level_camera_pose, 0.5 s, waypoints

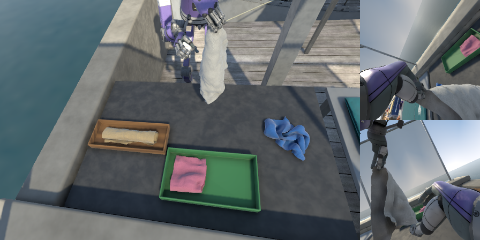R -6 623 776, 63 33 -70, -58 -40 -71, 57, tips 15 11 124, 21 83 125, 4 83 125, -13 83 121. L 86 415 638, 52 85 -6, -18 17 97, 0, tips 15 -41 124, 22 -50 125, 3 -46 125, -13 -47 122. Base. Camera 1647, -9 85 52, 99 11 0
R499656444563533430442460429057t500500500i500500500m500500500r500500500 L522604409552585494482517597000t500500500i500500500m500500500r500500500 B500500500

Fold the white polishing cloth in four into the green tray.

R513653445549527417429457444059m500501500r500501500 L520604409552585497477518596000t503475489i497516493m502507496 B501501500
